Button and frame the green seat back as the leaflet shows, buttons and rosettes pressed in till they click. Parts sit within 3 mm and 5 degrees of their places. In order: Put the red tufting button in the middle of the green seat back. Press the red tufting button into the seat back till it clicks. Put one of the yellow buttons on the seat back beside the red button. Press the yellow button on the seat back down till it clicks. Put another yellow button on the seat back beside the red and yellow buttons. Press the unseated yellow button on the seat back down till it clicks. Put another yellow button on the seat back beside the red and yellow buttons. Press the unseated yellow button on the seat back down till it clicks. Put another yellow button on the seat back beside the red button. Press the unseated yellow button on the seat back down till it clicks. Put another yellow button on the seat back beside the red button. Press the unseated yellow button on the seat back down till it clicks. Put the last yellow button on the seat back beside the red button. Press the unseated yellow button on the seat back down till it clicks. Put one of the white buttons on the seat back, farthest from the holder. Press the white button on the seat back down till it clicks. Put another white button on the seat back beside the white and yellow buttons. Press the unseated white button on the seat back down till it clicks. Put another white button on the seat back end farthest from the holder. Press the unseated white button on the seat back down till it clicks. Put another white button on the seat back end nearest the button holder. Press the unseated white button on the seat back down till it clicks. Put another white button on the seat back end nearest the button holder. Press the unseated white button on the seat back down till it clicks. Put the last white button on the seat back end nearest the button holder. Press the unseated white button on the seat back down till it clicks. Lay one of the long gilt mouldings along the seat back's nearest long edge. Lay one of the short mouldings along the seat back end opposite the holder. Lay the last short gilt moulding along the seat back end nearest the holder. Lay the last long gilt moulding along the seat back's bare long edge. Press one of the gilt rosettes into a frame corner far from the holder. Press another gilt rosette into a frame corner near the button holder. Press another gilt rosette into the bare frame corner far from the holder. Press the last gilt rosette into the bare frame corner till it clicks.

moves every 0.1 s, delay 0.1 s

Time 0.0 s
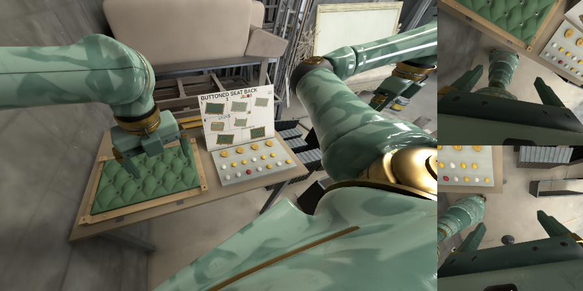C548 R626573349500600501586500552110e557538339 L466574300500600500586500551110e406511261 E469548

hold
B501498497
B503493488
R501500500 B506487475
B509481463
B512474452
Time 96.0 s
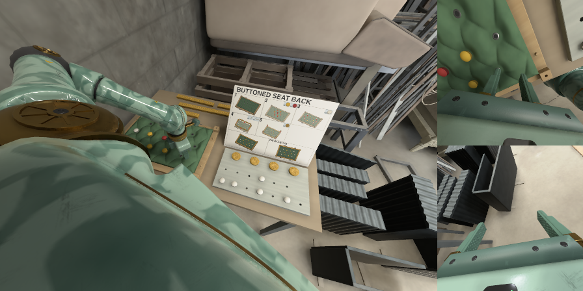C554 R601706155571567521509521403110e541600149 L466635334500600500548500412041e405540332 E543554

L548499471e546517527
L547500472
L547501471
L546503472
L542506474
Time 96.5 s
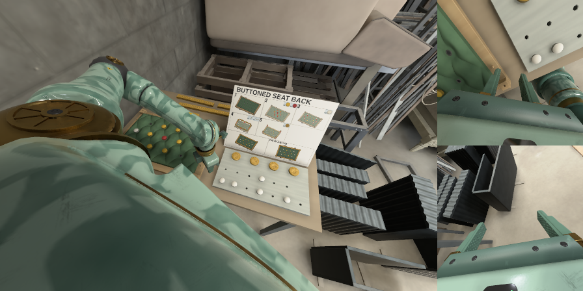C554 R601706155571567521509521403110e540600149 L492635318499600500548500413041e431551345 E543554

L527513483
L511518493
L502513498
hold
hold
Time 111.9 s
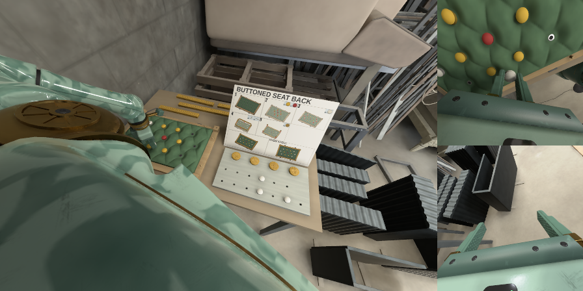C554 R601705155571567521509521403110e540600148 L424633348500600499549499413024e388526310 E543554

L450500522
L453500521
L462499516
L475499511
L488500506
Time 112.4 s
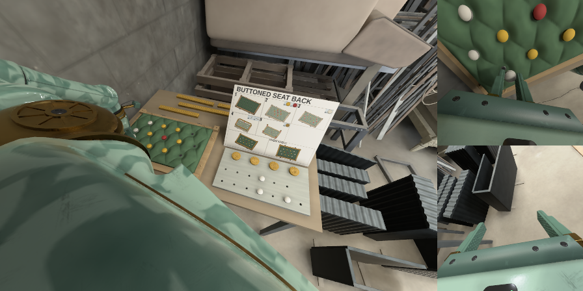C554 R601705155571567521509521403110e540600148 L398632359501600499549499413024e387527308 E543554

L496500502
hold
hold
hold
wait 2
L501510499
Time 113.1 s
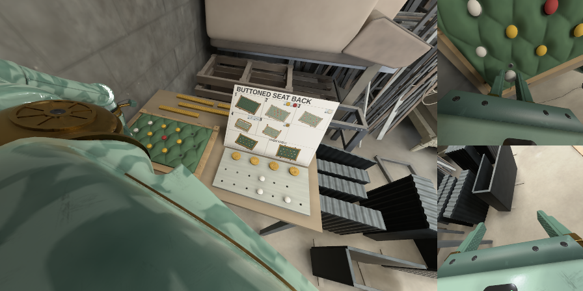C554 R601705155571567521509521403110e540600148 L395632361500600499549500413024e387527309 E543554

L501521499
L501523500
L500519499
L500513499501500500500
L500509499501500500510
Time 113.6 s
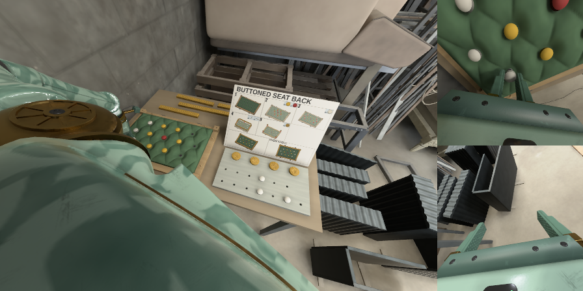C554 R601705155571567521509521403110e540600148 L395641360500600499549499413024e390531314 E543554

L500504500500500500508
hold
L500494500
L499488500
L499491499
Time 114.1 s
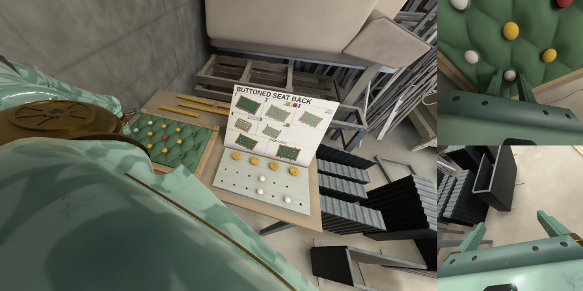C554 R601705155571567521509521403110e540600148 L395643360500600500549500413032e390532314 E543554

hold
hold
L500500501500500500469
hold
hold
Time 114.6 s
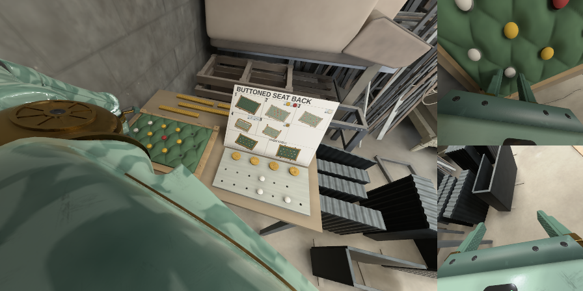C554 R601705155571567521509521403110e540600148 L395641360500600500549500413027e390531313 E543554

hold
hold
L501504500
L500509499
L500511500
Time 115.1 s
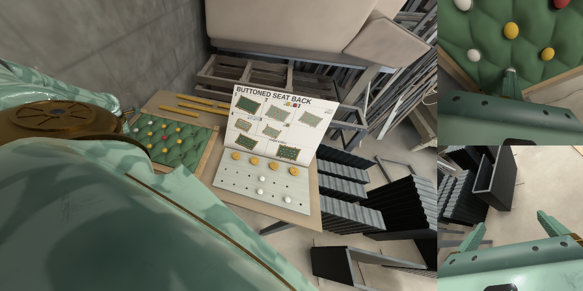C554 R601705155571567521509521403110e540600148 L395642360500600500549500413000e390531314 E543554

L500511500
hold
L499511500
hold
hold
L500498500e497500495
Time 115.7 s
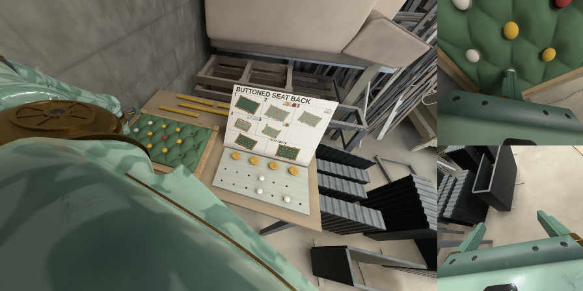C554 R600706155571567522509522403110e539600149 L395643361500600501549500413000e390532316 E543554

L504486499499500500516e493493487
L520478494e492489485
L538479487500500500532
L549488485
L552497485500500500506
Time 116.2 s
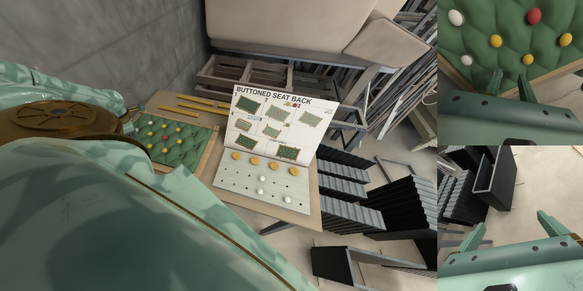C554 R601705155571567522509521403110e540600149 L406635357500600500549500413035e388528310 E543554

L554500484
L554500483
L554499483
L554500483
L554500484
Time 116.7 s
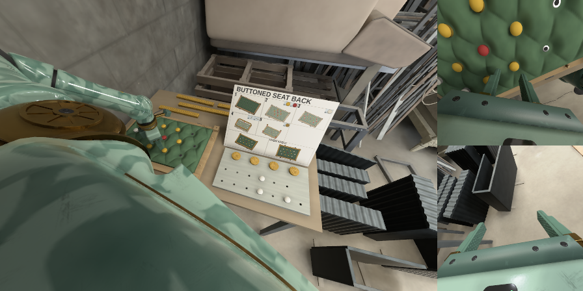C554 R601705155571567521509521403110e540600148 L439635346500600500549500413041e393530319 E543554

L554500484
L554500483
L554500483
L554500484
L555500483e537521528
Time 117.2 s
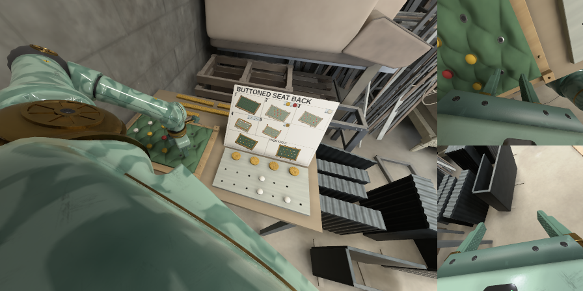C554 R601705155571567521509521403110e540600148 L466635338500600500549500413041e403539330 E543554

L555500483e544519528
L554499483
L553500483
L554500484
L555499483
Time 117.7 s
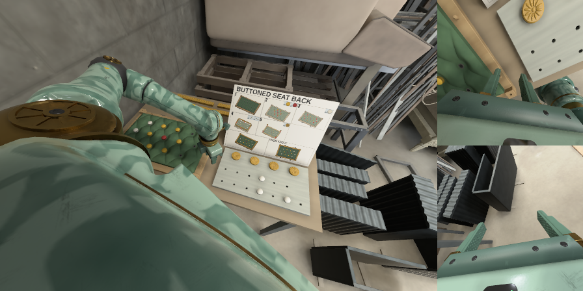C554 R601705155571567521509521403110e540599148 L495635329500600500549500413041e428550344 E543554

L554499483
L554499483
L553500483
L553500483
L553500483
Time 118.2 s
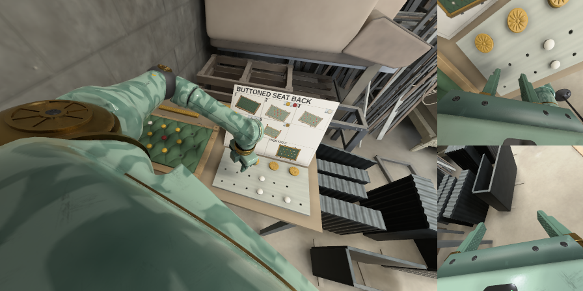C554 R601705155571567521509521403110e540599148 L525635319499600500549500413041e459557348 E543554

L552502484
L548506485
L531513490
L513519496
L502514500
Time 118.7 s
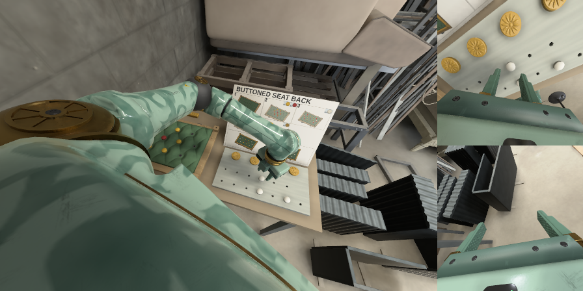C554 R601705155571567521509521403110e539599148 L548640312499600500549500413041e485563340 E543554

hold
hold
L500500500
L500500500
hold
hold
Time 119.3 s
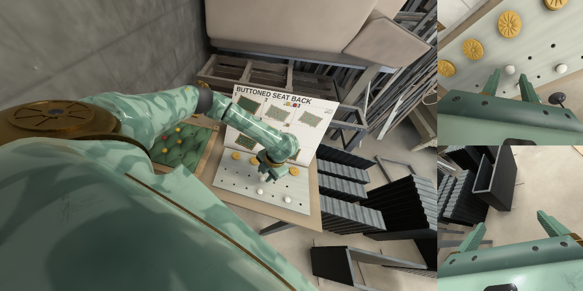C554 R601705155571567521509521403110e540599148 L548641312500600500549500413041e485564340 E543554

L500509500
L500519500
L499520500
L499516500
L499508500
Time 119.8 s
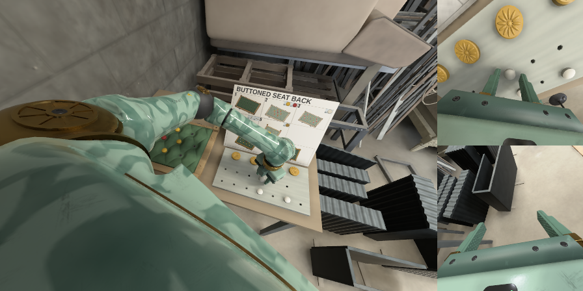C554 R601705155571567521509521403110e540599148 L548649312500600500549500413041e485568337 E543554

L500502500
hold
L500500500500500500460
hold
hold
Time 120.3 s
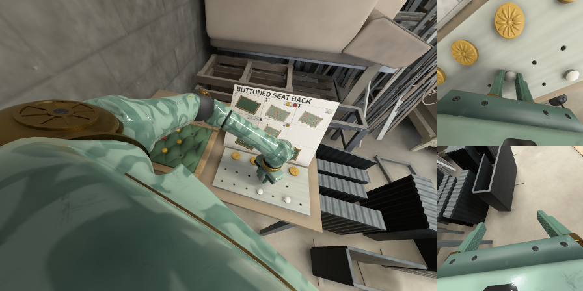C554 R601705155571567521509521403110e540599148 L548650312500600500549500413024e485569337 E543554

hold
L500498500
L500488500
L498476501
L492465506
L484462512
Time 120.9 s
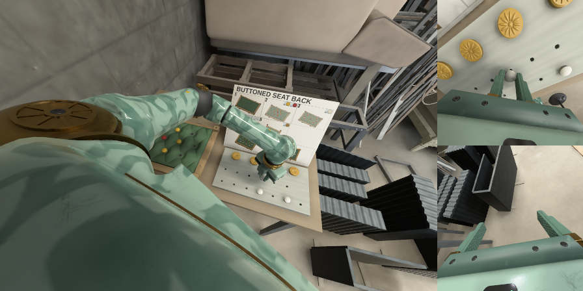C554 R601705155571567521509521403110e540599148 L547643312500600500549500413024e484566339 E543554

L472471520
L463485527
L458495531
L457498532
L457500531
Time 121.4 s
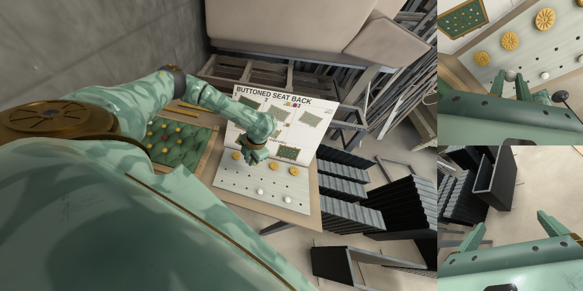C554 R601705155571567522509521403110e540599148 L530632326500600500549500413024e466557347 E543554

L457500531
L457500532
L457500532
L458500531
L458500531
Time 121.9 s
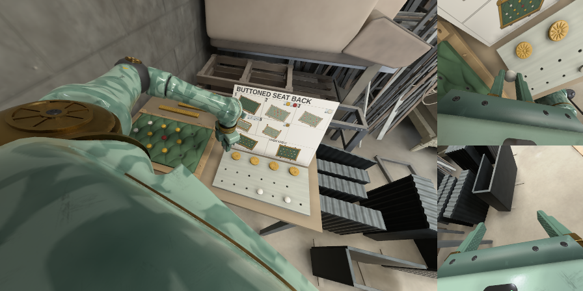C554 R601705155571567522509521403110e540599148 L507632343500600500548500413024e441552347 E543554

L457500532
L457500532
L458499531
L458499531
L458500531
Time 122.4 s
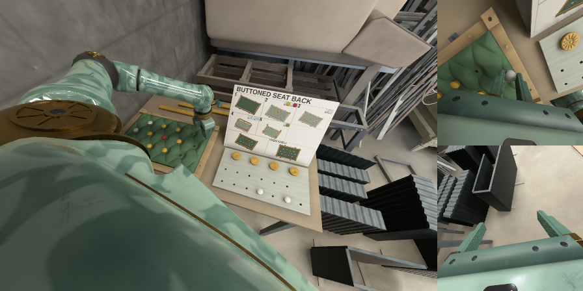C554 R601705155571567521509521403110e540599148 L483632361500600500549499413024e422547342 E543554

L461500529
L470500522
L479499515
L489499508
hold
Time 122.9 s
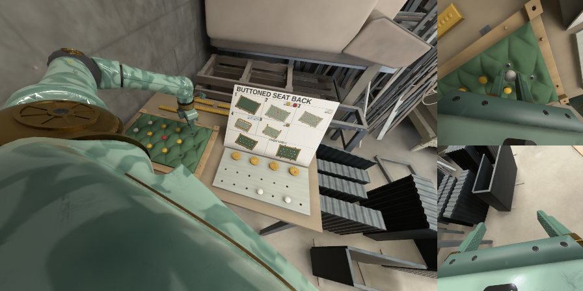C554 R601705155571567521509521403110e540599148 L467632373500600500549500413024e413543337 E543554

hold
hold
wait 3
L500510500499500500500
L500521501e509505505
L500523501
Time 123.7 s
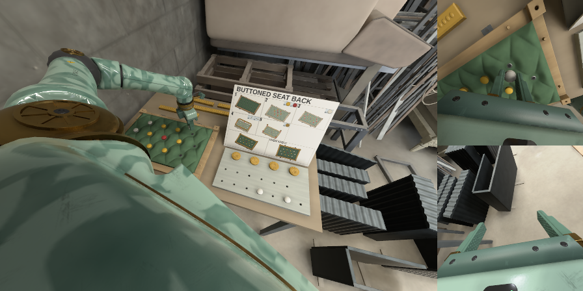C554 R601705155571567521509521403110e540599148 L467634374500600499548499413024e414544338 E543554

L501519501
L500514500
L500509500500500500510
L500505500500500500508
hold
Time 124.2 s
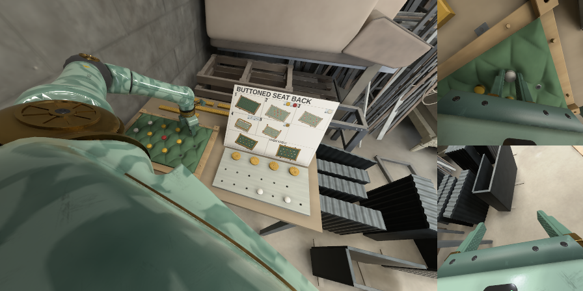C554 R601705155571567521509521403110e540600148 L467643374500600499549499413025e418547340 E543554

hold
L500498500
L499493499
L499489500
L499491500
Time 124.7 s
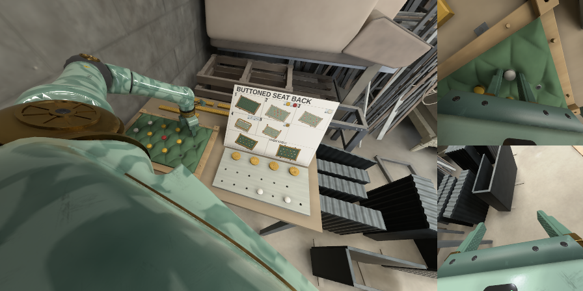C554 R601705155571567521509521403110e540599148 L467643374500600499549499413032e418547340 E543554

hold
hold
L501500500500500500469
hold
hold
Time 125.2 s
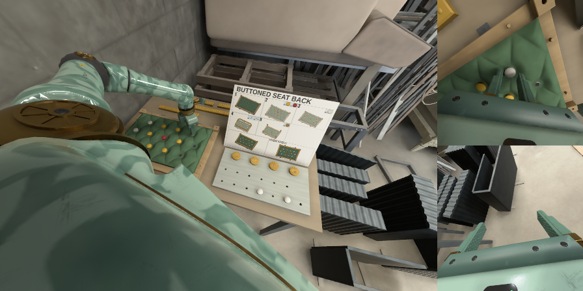C554 R601705155571567521509521403110e540600148 L467640374500600499549499413017e417546339 E543554

hold
L499501500
L500505500
L500509500
L500510500
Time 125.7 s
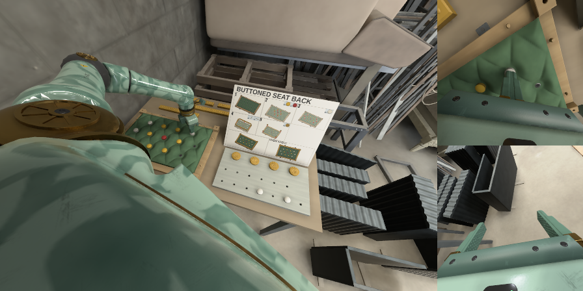C554 R601705155571567521509521403110e540600148 L467642374500600499549499413000e417546339 E543554

L499511500
hold
L499511500
hold
hold
L500498499
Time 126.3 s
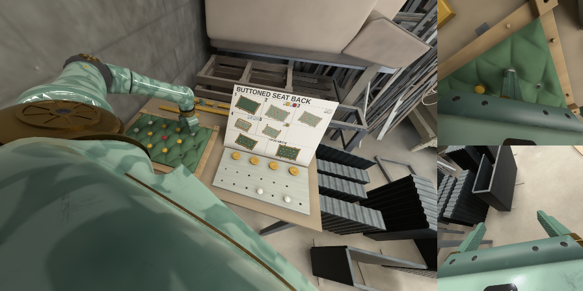C554 R601706155571567522509522403110e540600149 L467643375500600499549499413000e418547341 E543554

L502487497499500500518
L514478487
L527479472500500500531
L536487465
L539496463
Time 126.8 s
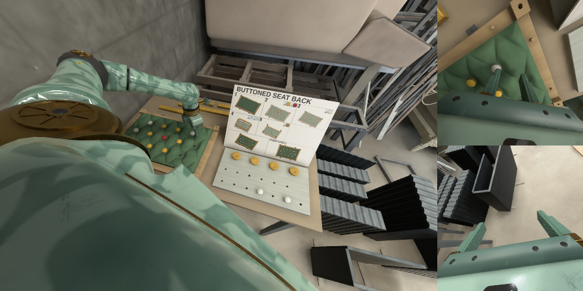C554 R601705155571567521509521403110e540600148 L475635366500600499549499413040e416545340 E543554

L540500462500500500500
L540501461e525507511
L539500461
L540499462
L540500461
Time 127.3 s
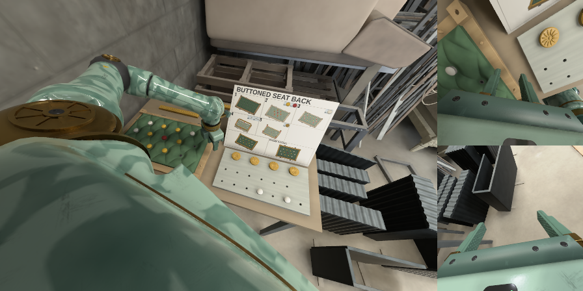C554 R601706155571567521509521403110e540600149 L496635344500600499549500413040e428549344 E543554

L540500461500500499500
L540500461
L539500461
L539500461
L540500461e552508498
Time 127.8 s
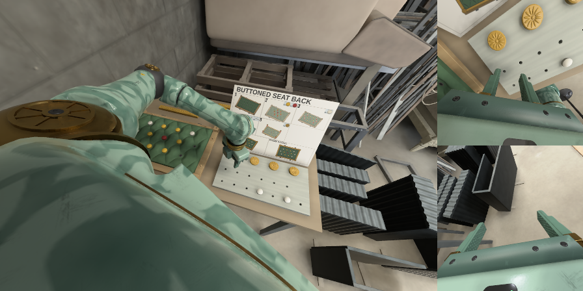C554 R601705155571567521509521403110e540600148 L518635323500600500549500413040e451557348 E543554

L540499462
L539500461
L538503462
L535507465
L522513478
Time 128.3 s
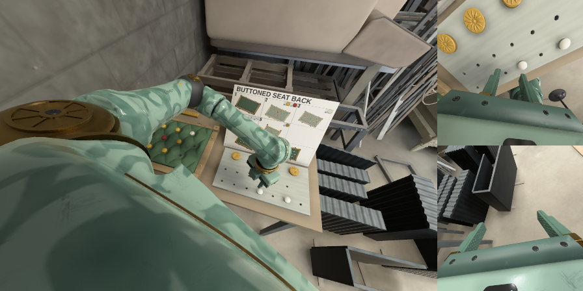C554 R601705155571567521509521403110e540599148 L539636302500600500549500413040e479561343 E543554

L509518491
L501513498
hold
L500500500
hold
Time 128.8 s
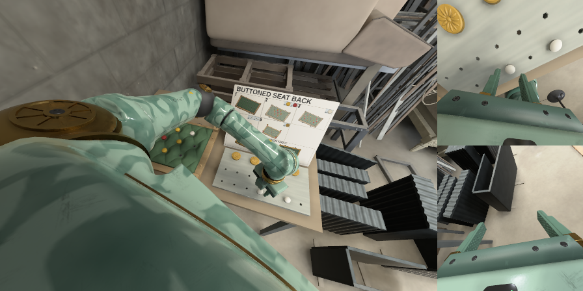C554 R601705155571567521509521403110e540599148 L543641298500600499549499413040e486566338 E543554

hold
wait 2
L500510500501500500500
L500519500502500500500
L500519500
L500516500
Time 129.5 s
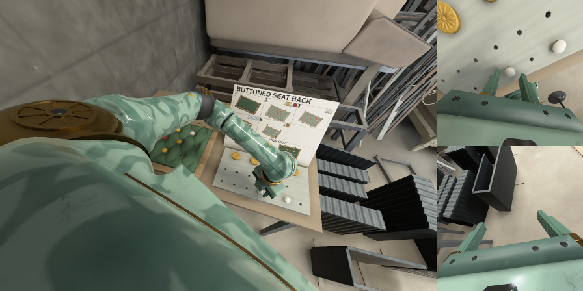C554 R601705155571567521509521403110e540599148 L544646298500600501549501413040e487569336 E543554

L499509501
L499502500
hold
L500500500500500499460
hold
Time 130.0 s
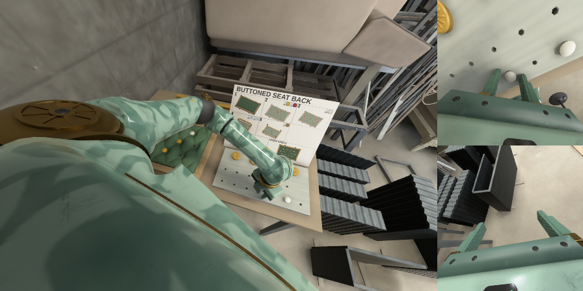C554 R601705155571567521509521403110e540599148 L543650298500600501549501413040e486571335 E543554

L500500500500500500500
hold
L500497500
L500486500
L498474501
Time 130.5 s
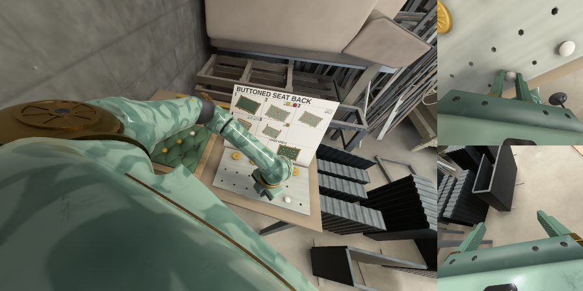C554 R601705155571567521509521403110e540599148 L543649298501600501549500413024e486570336 E543554

L489464505
L478461510
L465473517
L454487522
L449496524499500501500
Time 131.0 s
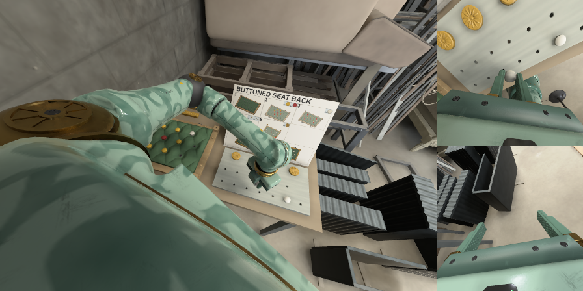C554 R601705155571567522509521403110e540599148 L532633303501600501549500413024e472559346 E543554

L447500524
L447501524
L448500524
L449500524
L449500525
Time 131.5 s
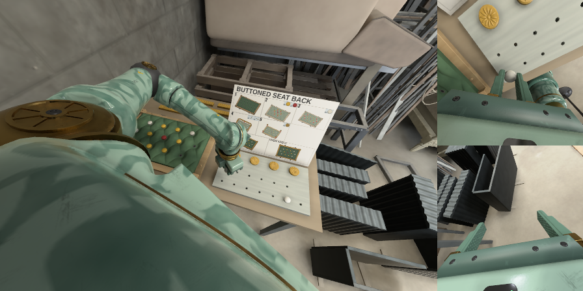C554 R601705155571567522509521403110e540599148 L507632315501600500549500413024e445554348 E543554

L449500525
L449499524500500501500
L449499524
L449500524
L450500524
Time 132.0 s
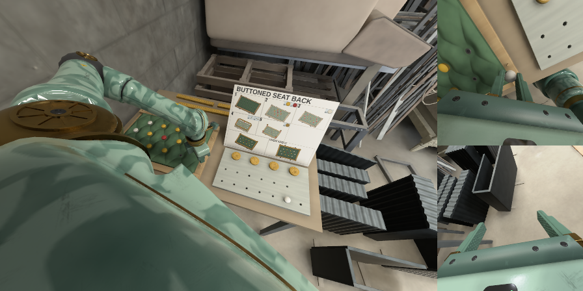C554 R601705155571567522509521403110e540599148 L479632329501600500549500413024e414544338 E543554

L452500523499500501500
L462499518
L474499512
L487500506
hold
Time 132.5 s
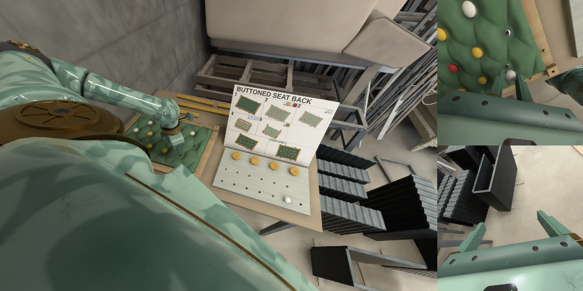C554 R601705155571567521509521403110e540599148 L457632340500600499549499413024e399535326 E543554

L500500500
hold
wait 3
L501511500
L501521500
L500523500501500500500
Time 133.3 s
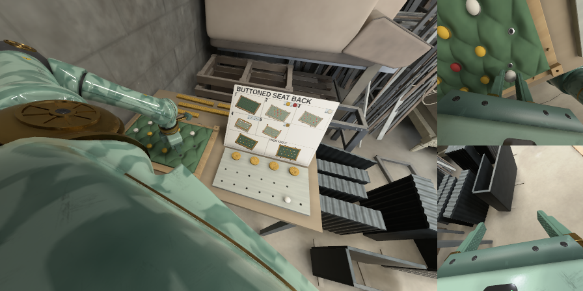C554 R601705155571567521509521403110e540599148 L456634340500600499549499413024e399536326 E543554

L500519500
L500514500
L500509500500500499510
L500504500500500499508
L500500500
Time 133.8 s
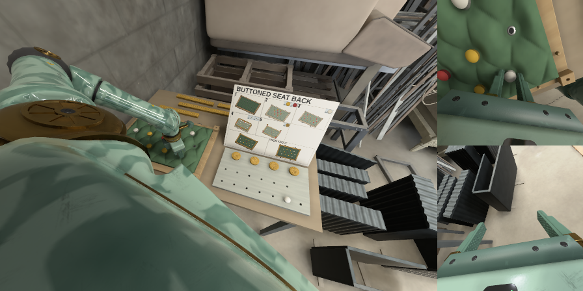C554 R601705155571567521509521403110e540599148 L456644340501600500549499413033e403539330 E543554

L500494500
L500488500500500500469
L500491500
hold
hold
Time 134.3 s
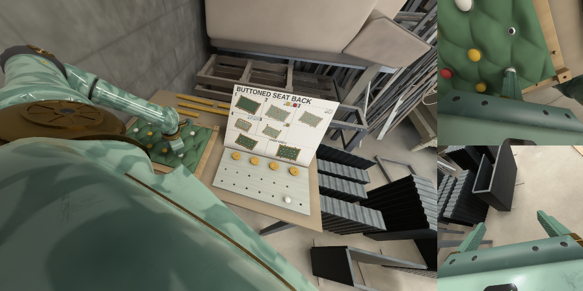C554 R601705155571567521509521403110e540599148 L456641340501600500549499413000e402538329 E543554

hold
L500504500
L500509499
L500511500
L500511500
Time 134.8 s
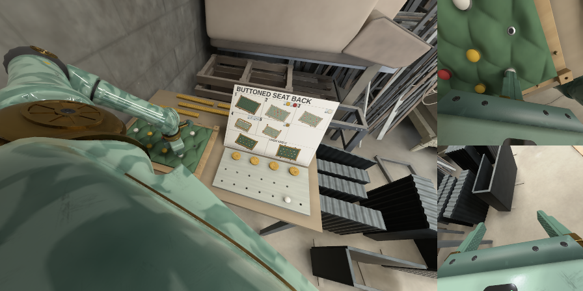C554 R601705155571567521509521403110e540599148 L456642341501600500549500413000e403539330 E543554

L500511500
hold
hold
L500500500
L503489498499500500514
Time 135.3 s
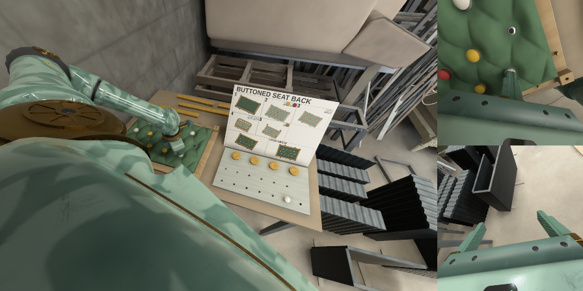C554 R601705155571567522509522403110e540600149 L456642341500600500549500413000e402539330 E543554

L516479493
L531478486500500500532
L542487481
L547496480500500500508e532517524
L548499480e539517526
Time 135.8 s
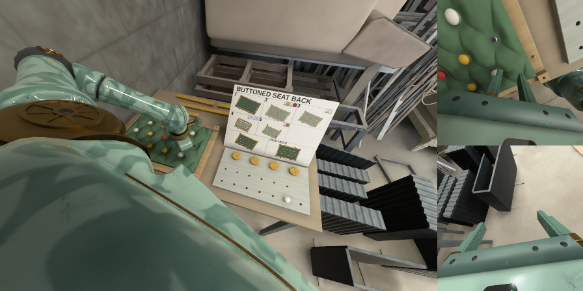C554 R601705155571567521509521403110e540599148 L468635335500600500549499413032e406541333 E543554

L549499479
L549500477
L548500478
L548500479
L549500479
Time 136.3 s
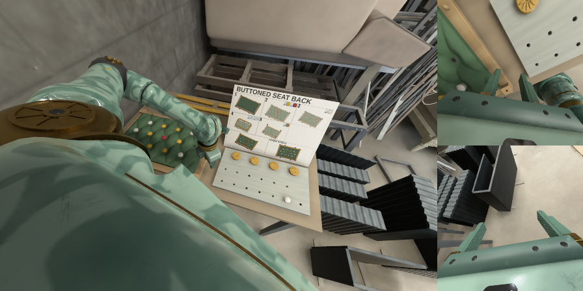C554 R601705155571567521509521403110e540599148 L494635323500600500549500413040e431551345 E543554

L549499478
L549499478
L548500479
L548500479
L547499478
